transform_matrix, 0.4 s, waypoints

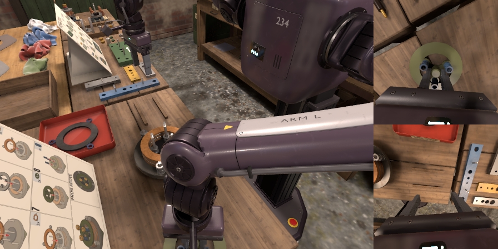R 409 -306 172, 0 0 -100, 18 -98 0, 80. L 495 251 25, 0 1 -100, 86 -51 0, 23. Base. Camera 574 424 537, -30 -68 -66, -90 44 -5
right matrix: 0.984 0.179 -0.001 0.409 0.179 -0.984 0.005 -0.306 0.000 -0.005 -1.000 0.172; gripper: 0.080
left matrix: 0.507 0.862 -0.003 0.495 0.862 -0.507 0.005 0.251 0.003 -0.005 -1.000 0.025; gripper: 0.023
base: 0.000 0.000 0.000

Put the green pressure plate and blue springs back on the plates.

right matrix: 0.984 0.179 0.000 0.408 0.179 -0.984 0.006 -0.306 0.001 -0.006 -1.000 0.173
left matrix: 0.507 0.862 0.002 0.492 0.862 -0.507 0.004 0.233 0.004 0.000 -1.000 0.071; gripper: 0.000
